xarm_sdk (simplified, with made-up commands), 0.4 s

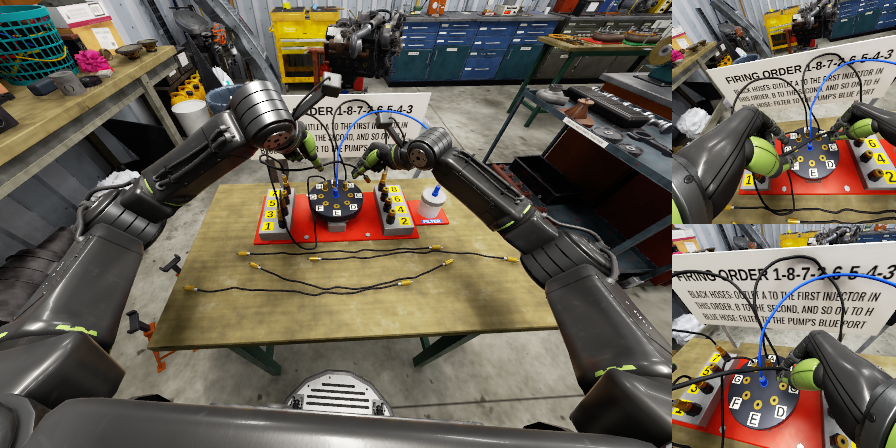R 616 -22 191, 1 64 -77, 100 -2 0, 0, tips 12 42 125, 17 49 125, 6 45 63, -10 43 56, -22 42 51. L 540 73 273, 22 -38 -90, -91 -41 -5, 8, tips 15 -30 124, 15 -63 126, 6 -43 74, -10 -40 66, -21 -39 60. Base. Head 3 49. Camera 102 4 570, 65 4 -76, 6 -100 0
right.set_servo_cartesian([616.5, -21.5, 191.1, 180.0, -39.9, 88.9])
right.set_gripper_position(0)
right.move_thumb(11.5, 41.8, 125.3)
right.move_index(17.0, 49.0, 124.9)
right.move_middle(6.1, 45.0, 62.6)
right.move_ring(-10.5, 42.5, 55.9)
right.move_little(-21.9, 41.6, 51.1)
left.set_servo_cartesian([539.7, 72.7, 273.4, -176.8, -25.6, -67.2])
left.set_gripper_position(69)
left.move_thumb(15.0, -30.3, 124.5)
left.move_index(15.4, -63.0, 125.7)
left.move_middle(6.1, -43.2, 73.7)
left.move_ring(-9.6, -40.1, 66.3)
left.move_little(-21.2, -39.0, 59.7)
base.move(0.0, 0.0, 0.0)
head.move(3.2, 49.3)

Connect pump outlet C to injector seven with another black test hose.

right.set_servo_cartesian([616.3, -21.5, 191.2, 180.0, -39.9, 88.9])
right.move_thumb(16.9, 65.7, 116.2)
right.move_index(21.0, 27.5, 115.0)
right.move_middle(6.1, 44.6, 62.9)
right.move_ring(-10.7, 42.6, 55.8)
right.move_little(-21.2, 40.8, 51.7)
left.set_servo_cartesian([540.4, 70.2, 267.6, -176.8, -25.7, -67.3])
left.set_gripper_position(54)
left.move_thumb(15.0, -31.5, 124.5)
left.move_index(15.4, -62.0, 125.7)
left.move_middle(6.1, -43.3, 73.9)
left.move_ring(-10.6, -40.1, 66.3)
left.move_little(-21.2, -39.0, 60.3)
head.move(3.0, 49.3)
